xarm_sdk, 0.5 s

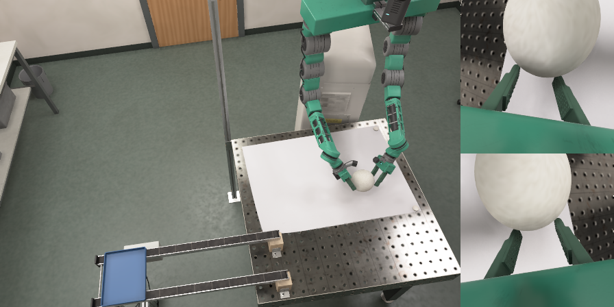R 505 -146 101, 42 46 -78, 90 -7 44, 60. L 514 -26 100, 35 -52 -78, -89 6 -44, 60. Base. Camera 1349 -900 1828, -58 8 -81, 23 97 -6
right.set_servo_cartesian([505.2, -146.4, 100.7, 150.6, -26.2, 99.8])
right.set_gripper_position(490)
left.set_servo_cartesian([514.1, -26.2, 100.0, -150.4, -26.3, -108.0])
left.set_gripper_position(490)
base.move(0.0, 0.0, 0.0)

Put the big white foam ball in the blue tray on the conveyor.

right.set_servo_cartesian([510.9, -139.6, 215.8, 149.5, -26.3, 101.6])
left.set_servo_cartesian([517.1, -25.0, 216.5, -149.5, -26.1, -107.7])
base.move(-0.1, 0.1, 0.0)
